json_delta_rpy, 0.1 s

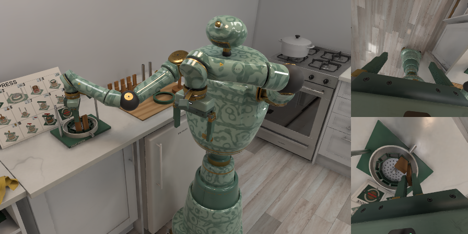R 449 -571 116, 0 0 -100, 67 74 0, 14. L 504 145 379, 0 0 -100, 0 -100 0, 110. Base. Camera 1154 562 894, -68 -51 -52, -61 79 2

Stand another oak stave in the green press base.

{"right": {"grip": 0.29}}
